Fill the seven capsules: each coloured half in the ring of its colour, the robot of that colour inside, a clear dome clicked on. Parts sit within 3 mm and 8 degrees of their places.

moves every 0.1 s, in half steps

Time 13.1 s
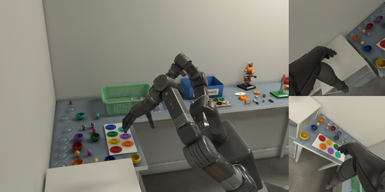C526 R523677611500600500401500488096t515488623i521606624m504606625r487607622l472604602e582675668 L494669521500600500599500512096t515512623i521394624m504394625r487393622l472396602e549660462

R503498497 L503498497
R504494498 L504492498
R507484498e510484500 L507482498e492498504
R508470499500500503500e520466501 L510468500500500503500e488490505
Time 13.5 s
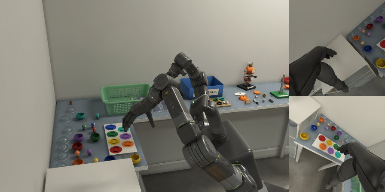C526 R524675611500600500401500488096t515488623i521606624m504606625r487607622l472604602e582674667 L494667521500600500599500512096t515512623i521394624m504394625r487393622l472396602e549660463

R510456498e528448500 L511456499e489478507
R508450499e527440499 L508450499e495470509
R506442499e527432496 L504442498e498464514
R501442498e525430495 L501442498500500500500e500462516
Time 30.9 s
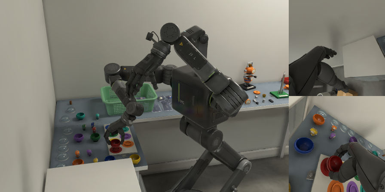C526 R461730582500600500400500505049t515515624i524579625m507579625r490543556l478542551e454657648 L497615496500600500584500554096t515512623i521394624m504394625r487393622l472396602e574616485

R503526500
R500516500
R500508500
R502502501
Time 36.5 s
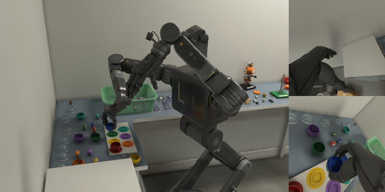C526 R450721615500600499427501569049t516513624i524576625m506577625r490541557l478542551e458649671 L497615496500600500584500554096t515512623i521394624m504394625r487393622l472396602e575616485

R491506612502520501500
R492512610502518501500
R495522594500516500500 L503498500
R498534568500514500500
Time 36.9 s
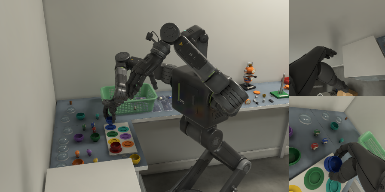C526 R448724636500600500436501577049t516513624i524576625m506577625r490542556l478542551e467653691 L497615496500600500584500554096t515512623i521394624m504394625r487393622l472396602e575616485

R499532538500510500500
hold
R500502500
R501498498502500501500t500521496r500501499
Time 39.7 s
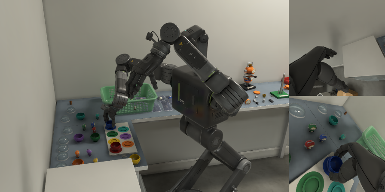C526 R447734640500600500440500580052t515511624i524578626m506579626r490543556l478542551e468656692 L497615496500600500584500554096t515512623i521394624m504394625r487393622l472396602e575616485

R503498500t500497500i500502500m500502500
R503484500t500493500i500510500m500509500r500498504l500499503
R499464502t500494500i500509500
R488444508500502500500t500497500r500498507l501498506
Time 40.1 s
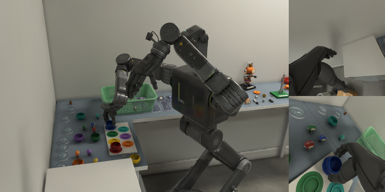C526 R447731640500600500440500580066t515506624i524587626m506587626r490541559l478541553e468655693 L497615496500600500584500554096t515512623i521394624m504394625r487393622l472396602e575616485

R472436518500504500500l500499503
R446454533500506500500r500500504
R422478547500508500500r500500502l500500502
R407496556500508500500r500500502
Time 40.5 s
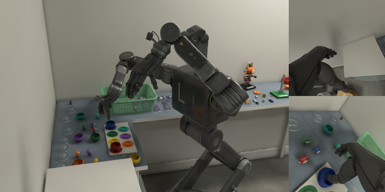C526 R437723646501600500443501582068t514505624i524589625m506589626r490541564l478540556e472654698 L497615496500600500584500554096t515512623i521394624m504394625r487393622l472396602e575616485

R406498557502508501500r500500502
R407498556502508501500l500500502e502492504
R408498554500508503500
R407498553500508503500
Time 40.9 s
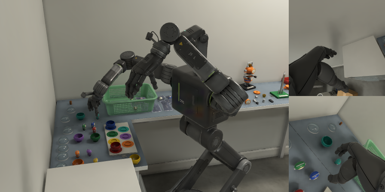C526 R418723657501600500447501585068t514505624i524589625m506589626r490541566l478540559e473653699 L497615496500600500584500554096t515512623i521394624m504394625r487393622l472396602e575616485

R408500554502508501500
R408502554502508501500
R415510549500508503500
R441526534500508503500
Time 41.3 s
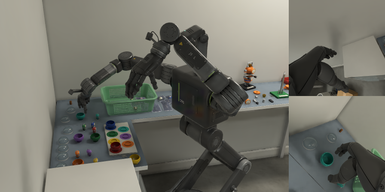C526 R400724668501600500452500588068t514505624i524589625m506589626r490541566l478540559e470653695 L497615496500600500584500554096t515512623i521394624m504394625r487393622l472396602e575616485

R472540518
R495532503
hold
hold
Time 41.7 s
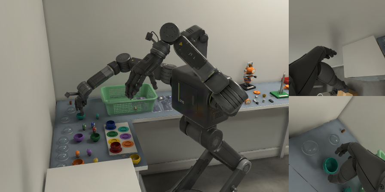C526 R396730670500600500454500589068t514505624i524589625m506589626r490541566l478540559e468655692 L497615496500600500584500554096t515512623i521394624m504394625r487393622l472396602e575616485

hold
hold
R500514500500502500500t501505500i500495500m500495500
R498530499
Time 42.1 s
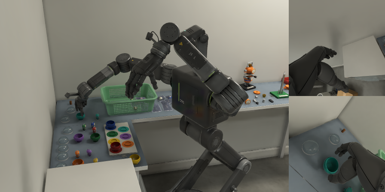C526 R396731670500600500454500589067t515506624i524588625m506588626r490541566l478540559e468655692 L497615496500600500584500554096t515512623i521394624m504394625r487393622l472396602e575616485

R500534497t500505500i500495500m500495500
R501522498t500505500i500495500m500495500
R503508500t500505500i500495500m500495500
Ri500495500m501495500
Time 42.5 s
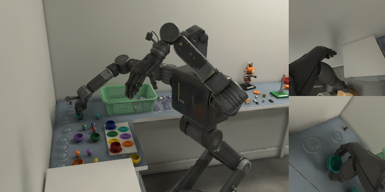C526 R395736670500600500455500589053t515513624i524580625m506581626r490541566l478540559e467657690 L497615496500600500584500554096t515512623i521394624m504394625r487393622l472396602e575616485

Rt500504500i500495500m501494499
Rt500501500i499500500m500499499
Rt500509499i499497500m500496499r500500499l501500499
R503488500t501517498i499494499m499493498r500500497l501500498
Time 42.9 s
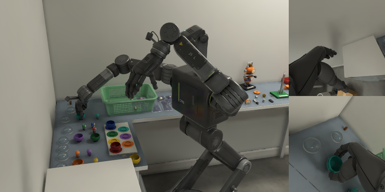C526 R396736670500600500455500589051t515513624i524579625m506580625r490541565l479540559e467657690 L497615496500600500584500554096t515512623i521394624m504394625r487393622l472396602e575616485

R505470497t501521497i499490499m500490498
R518450491r500500497l501500497
R537434481t501521497i499489499m500488498r500500497
R563434471l500500498
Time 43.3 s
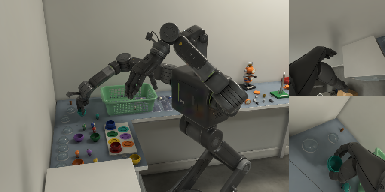C526 R400727668500600500455500589049t515514624i524578625m506579625r490541561l479540556e469655693 L497615496500600500584500554096t515512623i521394624m504394625r487393622l472396602e575616485

R586448459t501521496r500500497l500500498e524484533
R601468451l500500498
R606484448
R609494447m500489497r500501497l500501498
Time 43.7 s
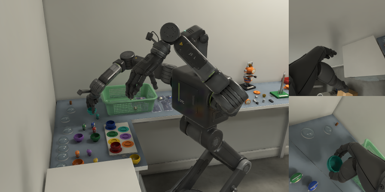C526 R419721659499600500455499589049t515514624i524578626m506579626r491541559l479540553e473653699 L497615496500600500584500554096t515512623i521394624m504394625r487393622l472396602e575616485

R607498446
R610500446
R610500446
R610500446r499501499l500501499
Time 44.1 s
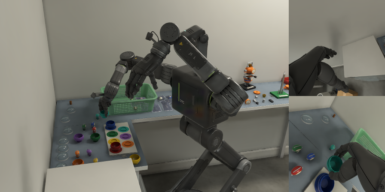C526 R440721649499600500455499589049t515514624i524578626m506579625r491541557l479541552e473654699 L497615496500600500584500554096t515512623i521394624m504394625r487393622l472396602e574616485

R607500446e473490464
R608506444
R607512446
R592524454
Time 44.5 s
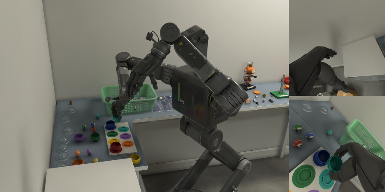C526 R461723638499600500455499589049t515514624i524578626m506579625r490542556l478542551e467653690 L497615496500600500584500554096t515512623i521394624m504394625r487393622l472396602e574616485

R568536468
R539536481
R519520493
hold
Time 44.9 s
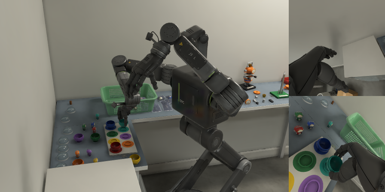C526 R467728635500600500455499589049t515514624i524578626m506579625r490542556l478542551e462655682 L497615496500600500584500554096t515512623i521394624m504394625r487393622l472396602e574616485

hold
R501498498
R501502498
R498514499
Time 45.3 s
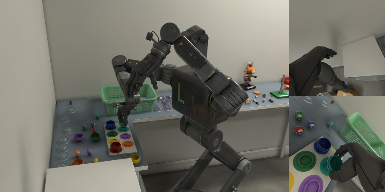C526 R468729635500600500455500589049t515514624i524578626m506579625r490542556l478542551e462655682 L497615496500600500584500554096t515512623i521394624m504394625r487393622l472396602e574616485

R498526499
R498528499
R501520498
hold
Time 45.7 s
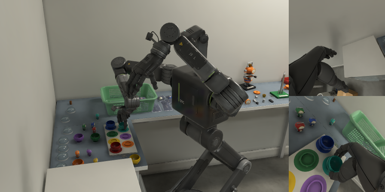C526 R467733635500600500455500589049t515514624i524578626m506579625r490542556l478542551e461657681 L497615496500600500584500554096t515512623i521394624m504394625r487393622l472396602e574616485

hold
R502498501
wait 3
R503498500t501516498i500493499m500492499r500501500
R503500500t500505500i500497500m500497500
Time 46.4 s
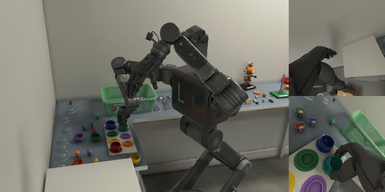C526 R467734635500600500455500589049t515514624i524578626m506579626r490543556l478542551e461658681 L497615496500600500584500554096t515512623i521394624m504394625r487393622l472396602e574616485

Rt500499500i500501500m500501500r500499500
Rt500499500r500499500
R500502500t500499500i500502500m500502500
R500500500t500498500i500502500m500502500
R501484498t500495500i500506500m500506500r500500501l500499501
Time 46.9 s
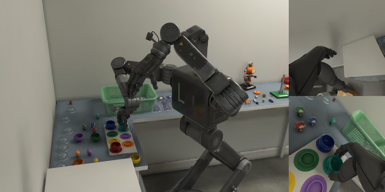C526 R467734635500600500455500589054t515512625i524580626m506581626r490542556l478542551e461658681 L497615496500600500584500554096t515512623i521394624m504394625r487393622l472396602e574616485

R497464497t500492500i500508500m500508500r500498503l501498503
R478452489t500494500m500506500r500499506l501498505
R453452479t500497500
R426468464r500500503e491474482
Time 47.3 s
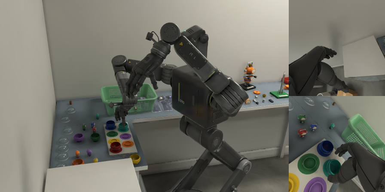C526 R463727633500600500455500589068t515505625i524588626m506588626r490540561l479539556e462654682 L497615496500600500584500554096t515512623i521394624m504394625r487393622l472396602e574616485

R406486456r500500502l500500502e486480467
R395496452r500500502e482484459
R395498452r500500502l500500502
R396498453r500500502l500500502
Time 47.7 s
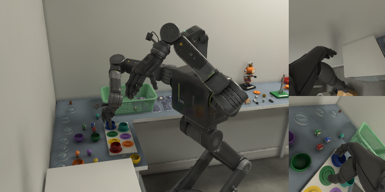C526 R443725624501600500455500589068t515505625i524588626m506588626r490540564l478539558e459651674 L497615496500600500584500554096t515512623i521394624m504394625r487393622l472396602e574616485

R397498451r500500502
R396498453
R397498451499498502500r500500501
R395500452
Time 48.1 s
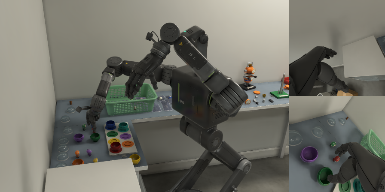C526 R422725614501600500455500589068t515505625i524588626m506588626r490540566l478539559e455652662 L497615496500600500584500554096t515512623i521394624m504394625r487393622l472396602e574616485

R401504454
R424518466
R457532480
R484528492
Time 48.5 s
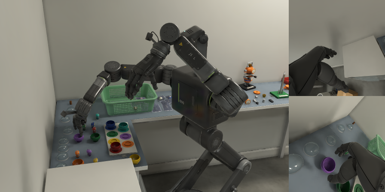C526 R407728607501600500455500589068t515505625i524588626m506588626r490540566l478539559e454655650 L497615495500600500584500554096t515512623i521394624m504394625r487393622l472396602e574616485

hold
R502500501
hold
hold
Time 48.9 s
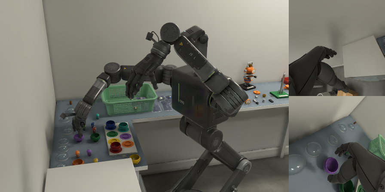C526 R406730606500600500454500589068t515505625i524588626m506588626r490540566l478539559e454656649 L497615496500600500584500554096t515512623i521394624m504394625r487393622l472396602e574616485

hold
R502514501t500502500i499498500m500497500
R502530501t500504500i499496500m500495500
R502534501t500504500i500496500
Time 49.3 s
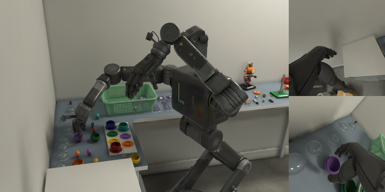C526 R406734607500600500454500589063t515507625i523586626m506585626r490540566l478539559e454657649 L497615496500600500584500554096t515512623i521394624m504394625r487393622l472396602e574616485

R500522500t500504500i500496500m500495500
R502510501t500504500i500496500m500495500
Rt500504500i500496500m500495500
Rt500504500i500495500m500494500
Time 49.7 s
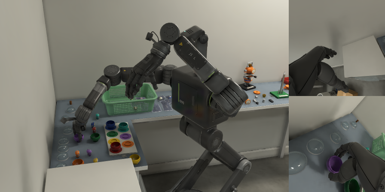C526 R406736607500600500454500589054t515511625i524581626m506580626r490540566l478539559e454659648 L497615496500600500584500554096t515512623i521394624m504394625r487393622l472396602e574616485

Rt500504500i500495500m500494500
Rt500499500i500495500m500499500
R503488500i500494500
R506472499t500508499i500497499m500495498
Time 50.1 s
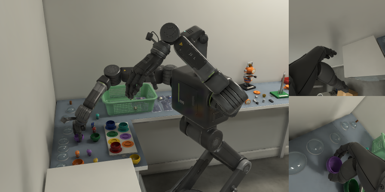C526 R406735606500600500454500589053t515509625i524576626m506578626r490540566l478539559e454659648 L497615496500600500584500554096t515512623i521394624m504394625r487393622l472396602e574616485

R522454502500498500500t501517498i499495499m500491498r500500497l501500498
R543442507500492500500t501524496i499492498m500489497e503460534
R569442511500486500500t501522497r500500497l501501497
R591456513500480500500t501522497i499489498m500488497r500500497
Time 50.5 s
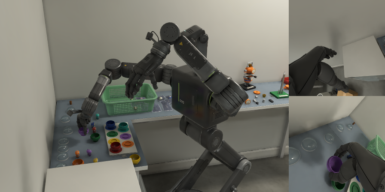C526 R415725608500600500449500586049t515512624i524577625m506577625r490540563l479540557e454652655 L497615496500600500584500554096t515512623i521394624m504394625r487393622l472396602e575615485

R605478514501478498500r500500497l501500498
R611488514501476498500r500500497l500500498
R611496514501474498500
R613498514500474500500r500501497l500500498
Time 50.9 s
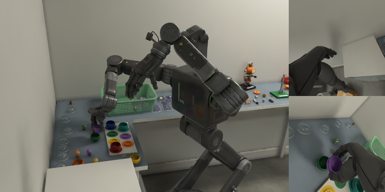C526 R434723610500600500437500577049t515512624i524576625m506577625r490540560l479540554e456650664 L497615496500600500584500554096t515512623i521394624m504394625r487393622l472396602e575616485

R613500514500474500500
R613500514500476497500r500501497l500501498
R612502515500476497500e502500501
R609506515501476498500
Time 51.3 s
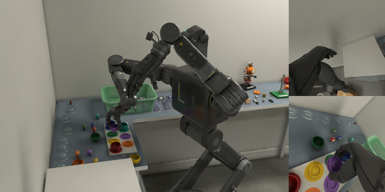C526 R459724614500600500423500564049t515512624i524576625m506577625r490541557l478541552e457650668 L497615496500600500584500554096t515512623i521394624m504394625r487393622l472396602e575616485

R596514512501478498500i499490499r499501499l500501499
R575526510501482498500
R545524506500488500500
R520514504
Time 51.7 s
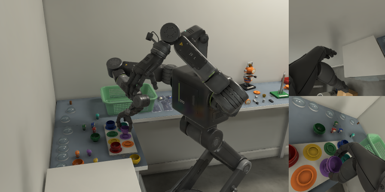C526 R471728615499600500416500555049t515512624i524576626m506577625r490542556l478542551e456653664 L497615496500600500584500554096t515512623i521394624m504394625r487393622l472396602e574616485

R507502501500498497500
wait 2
R500498500
hold
R500500500
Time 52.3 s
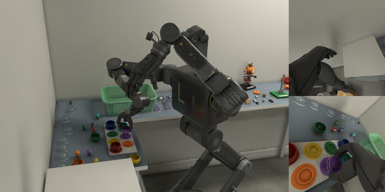C526 R472728615501600500416501554049t515512624i524576626m506577625r490542556l478542551e456654664 L497615496500600500584500554096t515512623i521394624m504394625r487393622l472396602e574616485

R499500502
hold
hold
R502498501500500503500
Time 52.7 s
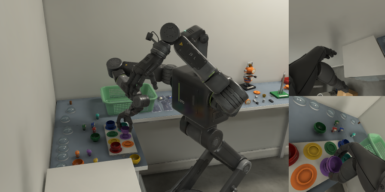C526 R471728616501600500416501554049t515512624i524576626m506577625r490542556l478542551e456654664 L497615496500600500584500554096t515512623i521394624m504394625r487393622l472396602e574616485

hold
R503500500
R500514500
R499526502
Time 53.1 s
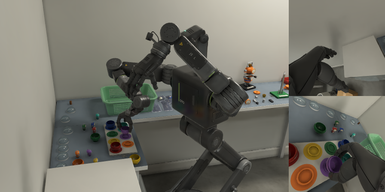C526 R471729615500600500416500554049t515512624i524576626m506577625r490542556l478542551e456655663 L497615496500600500584500554096t515512623i521394624m504394625r487393622l472396602e574616485

R499528502
R500518500
hold
hold
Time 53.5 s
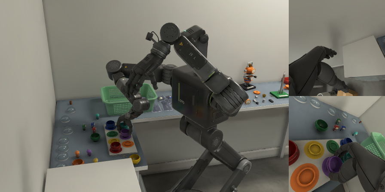C526 R471734615500600500416500554049t515512624i524576626m506577625r490542556l478542551e455657663 L497615496500600500584500554096t515512623i521394624m504394625r487393622l472396602e574616485

hold
hold
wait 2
R504498501
hold
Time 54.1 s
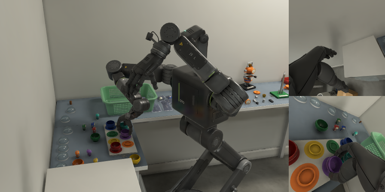C526 R471734616500600500416500554049t515512624i524576626m506577625r490542556l478542551e455657663 L497615496500600500584500554096t515512623i521394624m504394625r487393622l472396602e574616485

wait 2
Rt501511499i499495499m500494499
R502500501t500501500i500499500m500499500
Rt500499500i500501500m500501500
R502502501t500499500i500502500m500502500
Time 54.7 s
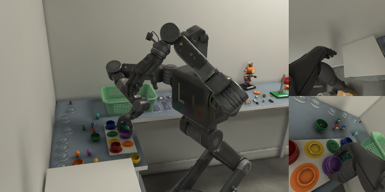C526 R471734616500600500416500554052t515510624i524577626m506578626r490542556l478542551e455657663 L497615496500600500584500554096t515512623i521394624m504394625r487393622l472396602e574616485

Rt500498500i500502500m500502500
R501498498t500498500i500503500m500503500
R498484496t500493500i500510500m500509500r500500503l501498502
R490466487t500495500m500509500r500499504l500499503
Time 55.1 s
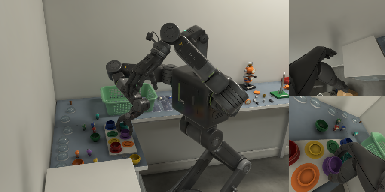C526 R471733615500600500416500554063t515506624i524584626m506584626r490542558l478541552e455657662 L497615496500600500584500554096t515512623i521394624m504394625r487393622l472396602e574616485

R474456465t500497500r501497505l501498506
R456456443r500499506
R440468422t500501500l500500503
R431480411r500501503l500500502e493478442
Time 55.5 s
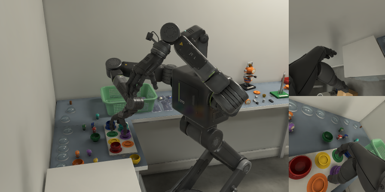C526 R461725603500600500416500555068t515505624i524588626m506588626r490540564l478540558e455652658 L497615496500600500584500554096t515512623i521394624m504394625r487393622l472396602e574616485

R427492406r500500502l500500502
R426496407r500500502
R426498407
R426498407
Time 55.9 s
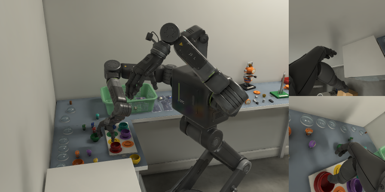C526 R448725586500600501416500555068t515505624i524588626m506588626r490540566l478539559e454650644 L497615495500600500584500554096t515512623i521394624m504394625r487393622l472396602e574616485

R426498407
R426498407
R426498407
R426500407497498503500
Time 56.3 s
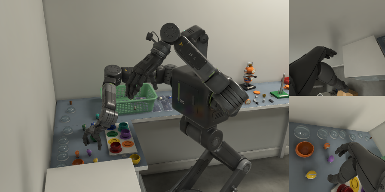C526 R432725565501600501416500555068t515505624i524588626m506588626r490540566l478539559e456652628 L497615495500600500584500554096t515512623i521394624m504394625r487393622l472396602e575616485

R426504407
R428512412
R444520430
R461528452
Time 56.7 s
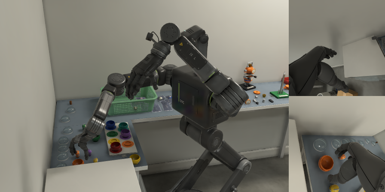C526 R420727550500600500416500554068t515505624i524588626m506588626r490540566l478539559e462657610 L497615495500600500584500554096t515512623i521394624m504394625r487393622l472396602e575616485

R479520478
R492510494
hold
hold
